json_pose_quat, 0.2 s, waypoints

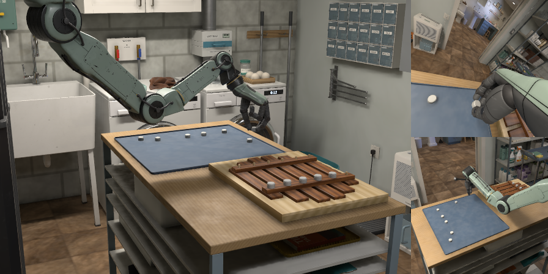R 765 218 98, 0 0 -100, 90 -43 0, 13, tips 19 40 149, 31 72 150, 8 70 150, -13 50 69. Base. Camera 27 -1492 568, 30 92 -27, 95 -31 0
{"arm": {"position": [0.765, 0.218, 0.098], "rotation": [0.001, -0.846, -0.533, -0.001], "gripper": 0.013, "thumb": [0.019, 0.040, 0.149], "index": [0.031, 0.072, 0.150], "middle": [0.008, 0.070, 0.150], "ring": [-0.013, 0.050, 0.069]}, "base": [0.000, 0.000, 0.000]}

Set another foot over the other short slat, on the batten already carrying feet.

{"arm": {"position": [0.778, 0.167, 0.098], "rotation": [-0.001, -0.846, -0.533, 0.000], "gripper": 0.000, "thumb": [0.020, 0.052, 0.146], "index": [0.030, 0.066, 0.148], "middle": [0.007, 0.065, 0.148], "ring": [-0.013, 0.052, 0.068]}}
